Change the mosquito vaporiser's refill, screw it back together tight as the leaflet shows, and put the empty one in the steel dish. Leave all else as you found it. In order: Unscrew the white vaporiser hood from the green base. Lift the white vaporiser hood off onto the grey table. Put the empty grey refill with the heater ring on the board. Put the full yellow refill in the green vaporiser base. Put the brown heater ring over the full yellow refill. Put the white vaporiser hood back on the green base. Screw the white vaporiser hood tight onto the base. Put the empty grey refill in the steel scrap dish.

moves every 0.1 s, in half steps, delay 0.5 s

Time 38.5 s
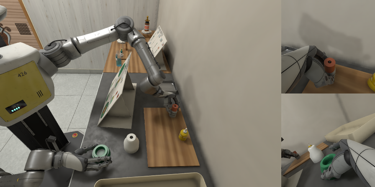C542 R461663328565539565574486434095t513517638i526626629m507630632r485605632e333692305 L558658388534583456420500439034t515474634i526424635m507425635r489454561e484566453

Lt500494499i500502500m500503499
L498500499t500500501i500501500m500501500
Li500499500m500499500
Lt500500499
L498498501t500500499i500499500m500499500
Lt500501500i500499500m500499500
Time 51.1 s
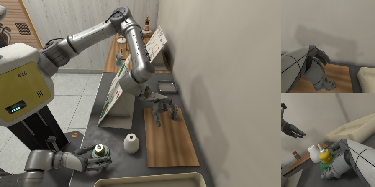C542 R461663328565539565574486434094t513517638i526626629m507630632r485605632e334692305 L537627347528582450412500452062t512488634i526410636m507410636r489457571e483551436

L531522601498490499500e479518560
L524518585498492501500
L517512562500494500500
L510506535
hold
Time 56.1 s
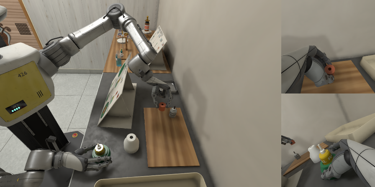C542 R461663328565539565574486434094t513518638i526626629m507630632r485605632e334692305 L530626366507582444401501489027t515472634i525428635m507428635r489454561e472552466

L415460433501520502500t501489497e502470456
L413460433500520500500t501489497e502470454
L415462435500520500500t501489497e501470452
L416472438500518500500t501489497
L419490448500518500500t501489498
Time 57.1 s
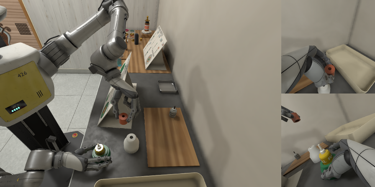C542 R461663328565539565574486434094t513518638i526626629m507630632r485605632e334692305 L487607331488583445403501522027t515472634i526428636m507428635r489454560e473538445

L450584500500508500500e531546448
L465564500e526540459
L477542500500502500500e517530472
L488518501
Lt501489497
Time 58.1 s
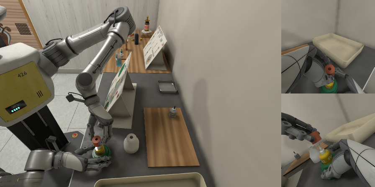C542 R461663328565539565574486434094t513518638i526626629m507630632r485605632e334692305 L463637327480583448406500535027t515472634i525428635m507428635r489454560e483550425

Lt501489497
L498500501t501489497
Lt501489498
Lt500489498
Lt500489498
L498502501t501489497
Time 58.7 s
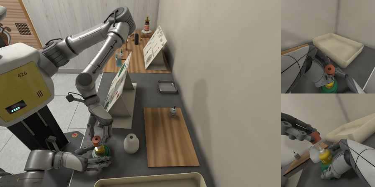C542 R461663328565539565574486434094t513518638i526626629m507630632r485605632e334692305 L463637327480583448406500535027t515472634i525428635m507428635r489454560e483550425

L498504501t500489497
L499510502t500489497
L499516502498502501500t500489498i500506499
L498522501t500489498
L498524501t500489497
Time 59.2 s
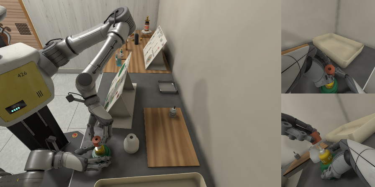C542 R461663328565539565574486434094t513518638i526626629m507630632r485605632e334692305 L463638327480583448406500535027t515472634i525428635m507428635r489454560e484550425

L498526501t500489497
L498526501t500489497
L498522501t500489497
L498516501t500490497
L498510501t500490498e501504489
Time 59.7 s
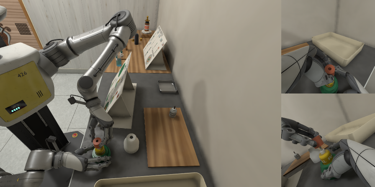C542 R461663328565539565574486434094t513518638i526626629m507630632r485605632e334692305 L463643327479583448407500536027t515472634i526428636m507428635r489454560e486554424

Lt500489498e500498494
Lt500489498
Lt501489497
Lt501489497
Lt500495499i499503499m500502499
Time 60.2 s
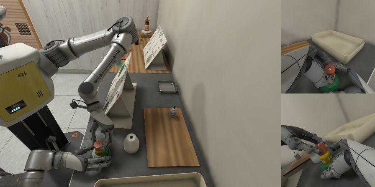C542 R461663328565539565574486434094t513518638i526626629m507630632r485605632e334692305 L463648327479583447407500536027t515472634i526428636m507428635r489454560e487559423

L498500501t500500501i500501500m500501500
L498502501t500501500i500499500m500499500
hold
Lt500500499i500499500m500499500
Lt500501500i500499500m500498500
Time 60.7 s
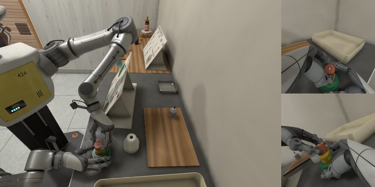C542 R461663328565539565574486434094t513518638i526626629m507630632r485605632e334692305 L463648327479583447407500536028t515472634i526428636m507428635r489454560e487558422

L498492501502496499500t499505500i500495500m500495500r500500501
L498478501504492501500t499508500i500491500m500492500r500502505
L500462500507484502500t498510500i500489500m500490500r500501506
L504448501511474503500t498510500i499489500m500489500r500501506
L516450504516462506500t498510500i499490500m500489500r500501506
L529462506519452509500t499509500i500491500m500491500e476456465
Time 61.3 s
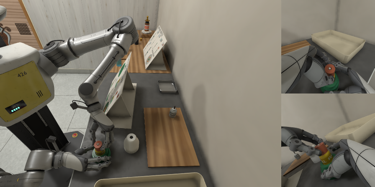C542 R461663328565539565574486434094t513518638i526626629m507630632r485605632e334692305 L463648327480583448407500536032t515474634i526426636m507426635r489454560e487558422

L540480508522444511500t499505500r500501503
L546492510524442510500
L551500511526440509500
L553502510526440509500
L553504510526440509500
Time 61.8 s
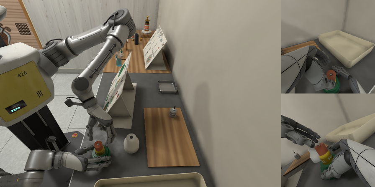C542 R461663328565539565574486434094t513518638i526626629m507630632r485605632e334692305 L466638328488587452401494513064t512489634i525409636m507409635r489456569e482547417

L553506510526440511500e496514449
L555506512526440511500
L555506512526440509500
L553506510523442508500
L550506509523444508500
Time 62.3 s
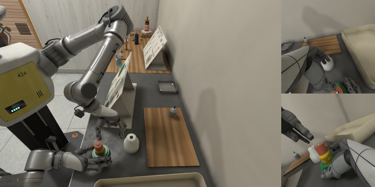C542 R461663328565539565574486434094t513518638i526626629m507630632r485605632e334692305 L479637331501595468409487460071t511493634i526405636m507406635r489457571e481546406

L542506509519454507500
L531504508514468504500
L516502506507482502500
hold
hold
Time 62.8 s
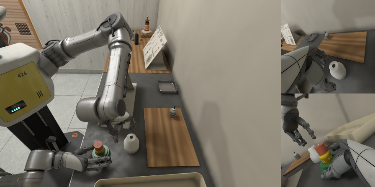C542 R461663328565539565574486434094t513518638i526626629m507630632r485605632e334692305 L493639335502600491444493418071t511493634i526405636m507406635r489457571e481553394

hold
L499510502t501496500i500501500m500504500
L499526502t501494500i500503500m500505500
L497542503502498499500m500505500
L497546503t501497500i500503500m500503500
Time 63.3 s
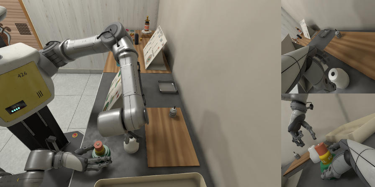C542 R461663328565539565574486434094t513518638i526626629m507630632r485605632e334692305 L499640337499600499463499407071t511493634i526405636m507406635r489457571e481557390

L497536503i500503500m500502500
L499522502t500499500i500503500
Li500499500
Lt500494500i500501500m500503500r500500499
L498498501t500499500m500500499r500499500
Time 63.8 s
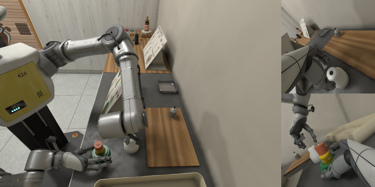C542 R461663328565539565574486434094t513518638i526626629m507630632r485605632e334692305 L499645337500600500463500407063t512488634i526407636m507410635r489457571e482560389

Lt500498500i500501500m500501500
Li500501499m500502500r500500501
L499500502t501496500i500504499m500506500
L499502502t501492500i500507500m500509500
Lt502490500i500509500m500506500
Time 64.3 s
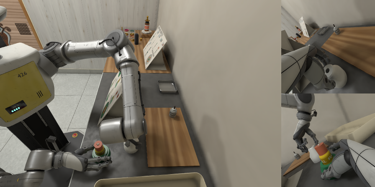C542 R461663328565539565574486434094t513518638i526626629m507630632r485605632e334692305 L499651337500600500463500407056t513484634i526410636m507414635r489457571e483563388

L498500501t500501500i500511500m500499500
L498500501t500496499i499501500m500503499r500500499
Lt501483496i499503499m500510497r500500497
Lt503470492i499508498m500514496r500500497
L498498501t502470491i499512497m499515495r500500497
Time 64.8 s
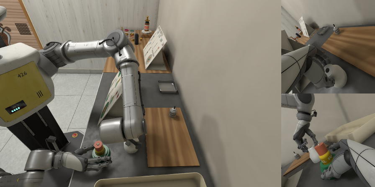C542 R461663328565539565574486434094t513518638i526626629m507630632r485605632e334692305 L499651337500600500463500407046t514480634i526416635m507420635r489457572e483563389

L498486501500496500500t502470492i498514497m499518495r500500497
L494472500500488500500t502471492r500500497
L482448497499476498500t502470492r500500497
L469430494500466500500t502470491r500499497e485468492
L451418487500460500500t502470491r500499497e472448483
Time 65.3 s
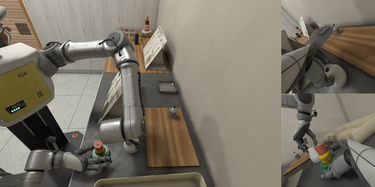C542 R461663328565539565574486434094t513518638i526626629m507630632r485605632e334692305 L499651337500600500463500407041t514477633i526421635m507419635r489456569e483563388

L434416481500458500500t502470491r500499497e471452479
L421418479500458500500t502470491e479470485
L417428478501456502500t502470491r500499498
L412448477501456502500t502470491
L408466476501456502500t501470491r500498499
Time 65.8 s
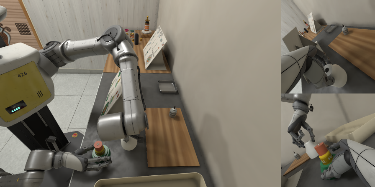C542 R461663328565539565574486434094t513518638i526626629m507630632r485605632e334692305 L493638336500600500485500401040t514477634i525422635m506420635r489456563e480556387

L417486480501452502500t501470491
L435502483499448502500t501470491
L462516490499442502500t501470491
L483522499499438502500t501470491e518518518
L497524503499434502500t501470491
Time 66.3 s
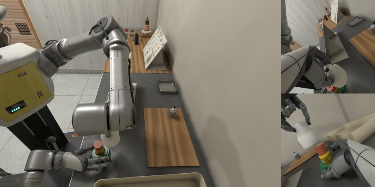C542 R461663328565539565574486434094t513518638i526626629m507630632r485605632e334692305 L471622329501600500523500403040t514477634i525422635m506420635r489454560e475550383

L499522502499434502500t501470491
L501522502499434502500t501470491
L501524502498436501500t501470491
L501524502498434501500t500470491
L499524502498434501500t500470491
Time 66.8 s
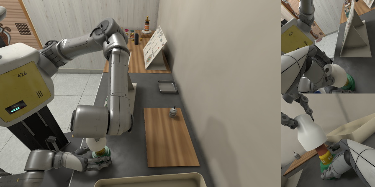C542 R461663328565539565574486434094t513518638i526626629m507630632r485605632e334692305 L462625327501600500568499427040t514477634i525422635m506420635r489453560e477553385

L499522502498434501500t500470491e517504551
L499522502498436501500t500470491e515502552
L501522502499438502500t500470491e513502553
L501520502499442502500t500470491
L501516502498454501500t500470491
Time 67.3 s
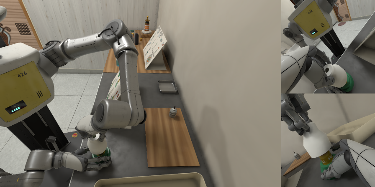C542 R461663328565539565574486434094t513518638i526626629m507630632r485605632e334692305 L462631327501600500597499477040t514477634i525422635m506420635r489453560e483556397

L499510502498470501500t500470491i499512497m500518494
L498504501498486501500t499470491
Lt499473493i499510498m500516495
L498500501t498479495i499507499m501513496
Lt498479495
